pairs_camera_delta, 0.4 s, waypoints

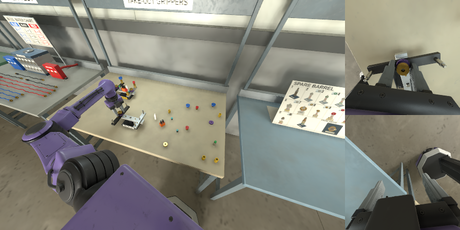R 525 351 287, 0 66 75, -75 50 -44, 94. L -365 -18 794, 0 66 75, 66 -57 50, 37. Base. Head 34 48. Camera 669, 0 -66 -75

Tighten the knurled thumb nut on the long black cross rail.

R: position x=+0 y=+0 z=+0 | L: position x=+0 y=-1 z=-1 rotation rx=+0.0 ry=-36.8 rz=-41.0 | base forward=+0 left=+0 turn_left=+0.0
